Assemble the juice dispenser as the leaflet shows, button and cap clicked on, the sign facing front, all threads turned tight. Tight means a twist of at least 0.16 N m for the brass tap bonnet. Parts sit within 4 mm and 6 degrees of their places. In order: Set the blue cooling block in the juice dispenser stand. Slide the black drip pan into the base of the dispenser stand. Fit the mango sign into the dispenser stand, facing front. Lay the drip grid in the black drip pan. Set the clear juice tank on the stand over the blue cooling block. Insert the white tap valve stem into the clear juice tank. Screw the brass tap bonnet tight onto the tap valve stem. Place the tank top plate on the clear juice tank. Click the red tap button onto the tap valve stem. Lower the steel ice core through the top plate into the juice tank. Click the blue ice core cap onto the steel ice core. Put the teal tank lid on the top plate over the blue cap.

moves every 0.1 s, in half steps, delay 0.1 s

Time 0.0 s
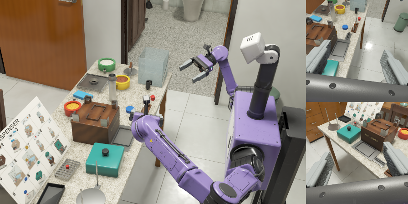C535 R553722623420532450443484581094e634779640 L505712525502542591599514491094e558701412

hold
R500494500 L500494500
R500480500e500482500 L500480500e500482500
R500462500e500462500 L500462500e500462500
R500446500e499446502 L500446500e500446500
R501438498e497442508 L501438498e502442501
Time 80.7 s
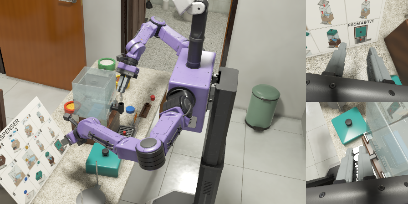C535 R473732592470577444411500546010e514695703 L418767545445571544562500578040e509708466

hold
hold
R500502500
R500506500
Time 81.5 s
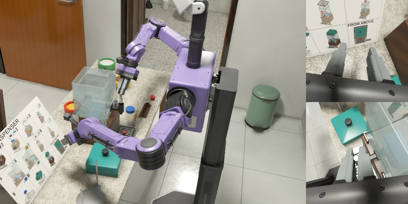C535 R473734592471577443411500546010e514696704 L418767545445571544562500578040e509708466

R502512501
R502512501
R500514500
R500514500
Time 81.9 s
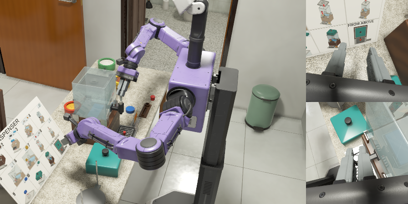C535 R473737592471577443411500546010e514697704 L418767545445571544562500578040e509708466

R500514500
R500512500
R500512500
R502512501
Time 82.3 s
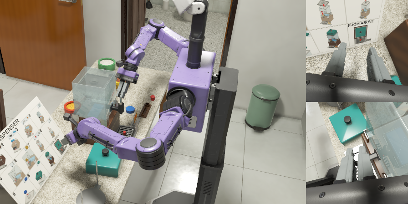C535 R473739592471577443411500546010e513698704 L418767545445571544562500578040e509708466

R502512501
R500512500
R500514500
R500514500
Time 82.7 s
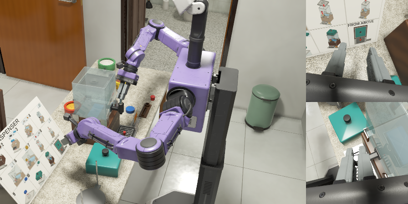C535 R473741592471577443411500546010e513699704 L418767545445571544562500578040e509708466

R500514500
R500512500
R500512500
R502512501
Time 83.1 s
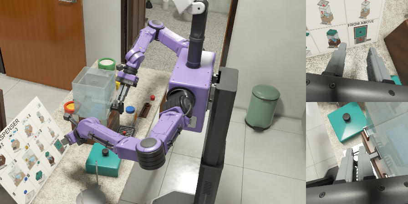C535 R473744592471577443411500546010e513700704 L418767545445571544562500578040e509708466

R502512501
R500512500
R500510500
hold
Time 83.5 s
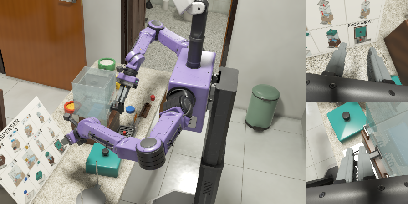C535 R473745592471577443411500546010e513700704 L418766545445571544562500578040e509708466

R500500500
hold
hold
hold
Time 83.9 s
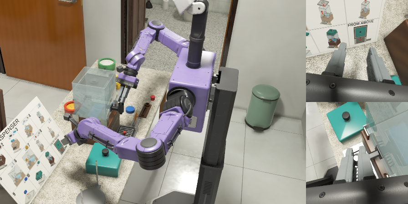C535 R473745592471577443411500546010e513700704 L418767545445571544562500578040e509708466

hold
hold
R500500500500500500518
hold
hold
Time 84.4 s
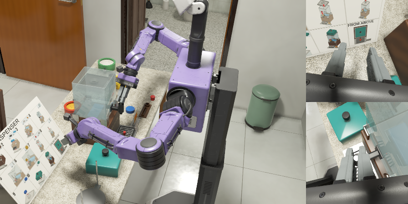C535 R473745592471577443411500546022e513700704 L418766545445571544562500578040e509708466

hold
R504488508
R511470522
R520458542500498500500
